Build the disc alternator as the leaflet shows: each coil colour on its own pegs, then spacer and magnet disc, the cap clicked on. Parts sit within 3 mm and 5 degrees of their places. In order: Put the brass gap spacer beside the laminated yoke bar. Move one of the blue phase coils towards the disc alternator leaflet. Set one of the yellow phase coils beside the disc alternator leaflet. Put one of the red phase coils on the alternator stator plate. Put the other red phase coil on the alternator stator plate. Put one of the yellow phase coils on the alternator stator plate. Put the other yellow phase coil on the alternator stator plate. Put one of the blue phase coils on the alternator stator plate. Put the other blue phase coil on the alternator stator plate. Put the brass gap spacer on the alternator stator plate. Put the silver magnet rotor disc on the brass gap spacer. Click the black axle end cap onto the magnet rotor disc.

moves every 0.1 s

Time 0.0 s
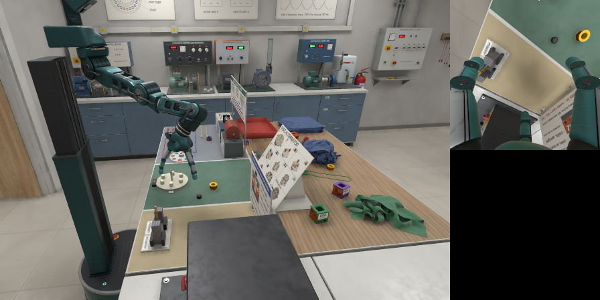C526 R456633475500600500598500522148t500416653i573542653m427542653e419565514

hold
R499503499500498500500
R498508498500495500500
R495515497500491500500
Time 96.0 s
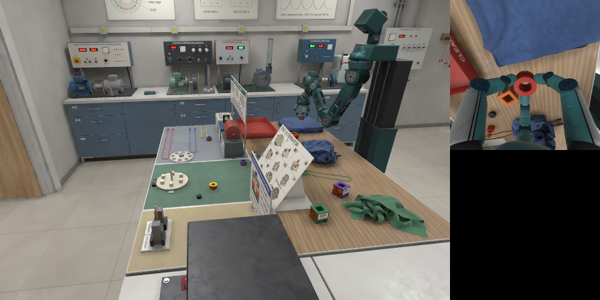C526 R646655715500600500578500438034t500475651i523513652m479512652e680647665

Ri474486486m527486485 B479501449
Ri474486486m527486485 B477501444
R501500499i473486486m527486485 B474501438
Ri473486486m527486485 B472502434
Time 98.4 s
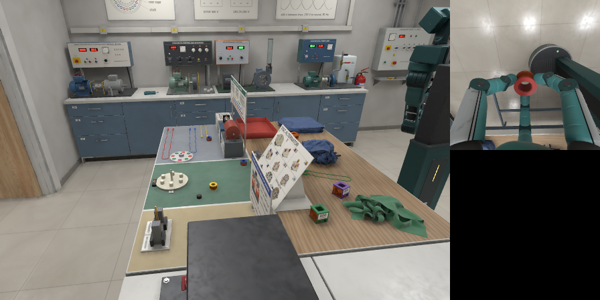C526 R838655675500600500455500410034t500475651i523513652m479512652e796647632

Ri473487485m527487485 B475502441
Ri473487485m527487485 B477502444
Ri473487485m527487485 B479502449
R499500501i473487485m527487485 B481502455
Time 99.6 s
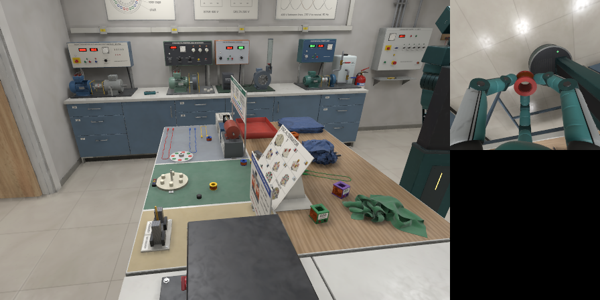C526 R861655635500600500432500426034t500475651i523513652m479512652e808647606

Ri473488485m527487485
Ri473488485m527487485
R500499500i473488485m527487485
Ri473488485m527487485
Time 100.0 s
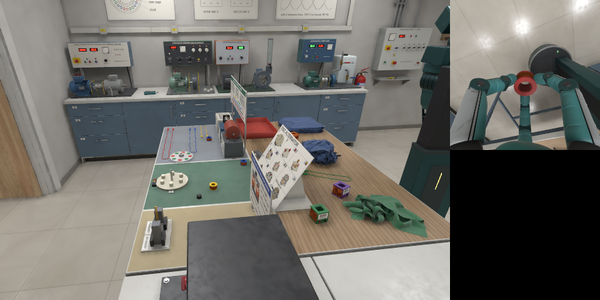C526 R861655635500600500432500427034t500475651i522513652m479512652e808647606

Ri473488485m527487485
Ri473488485m527487485
Ri473488485m527487485
Ri473488485m527487485
Ri473488485m527487485 B500500500
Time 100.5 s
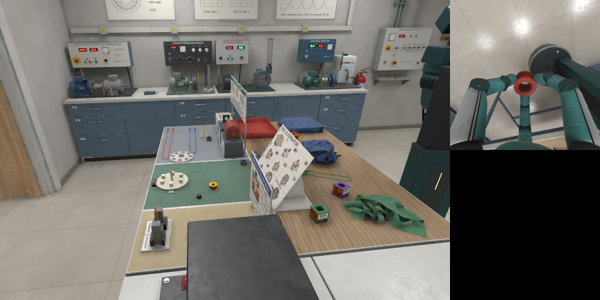C526 R861655636500600500432500427034t500475651i522513652m479512652e809647606

Ri472488485m527487485 B502500500
Ri472488485m527487485 B507500500
Ri472488485m527487485 B513500499
Ri472488485m527487485 B518500497
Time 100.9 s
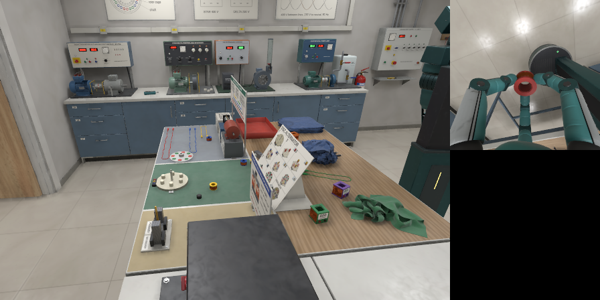C526 R860655638500600500433500426034t500475651i522513652m479512652e808647609

Ri472488485m527487485 B523500495
Ri472488485m527487485 B529500494
Ri472488485m527487485 B534499492
Ri472488485m527487485 B539499491
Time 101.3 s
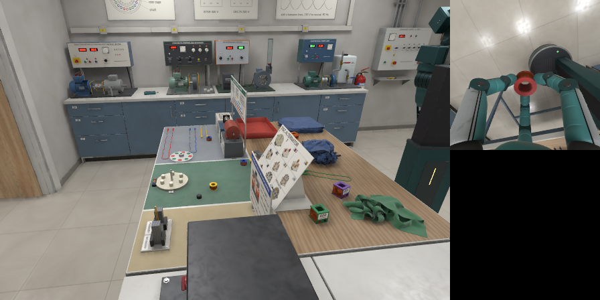C526 R861655650500600500433500426034t500475651i522513652m479512652e809647620

Ri472488485m527487486 B543499492
Ri472488485m527487486 B548499494
Ri472488485m527487485 B552499494
Ri472488485m527487485 B556498495
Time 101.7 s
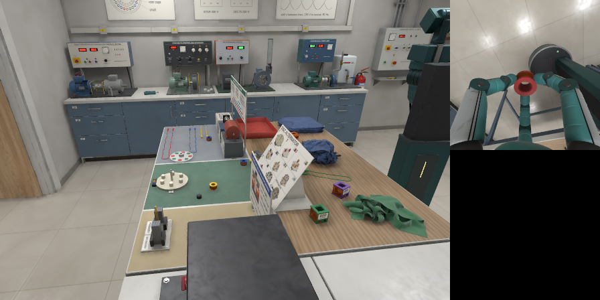C526 R862655669500600500432500426034t500475651i522513652m479512652e810647640

Ri472488485m527487485 B561498496
Ri472488485m527487485 B564498498
Ri472489485m527487485 B567498499
Ri472489485m527488485 B569498500
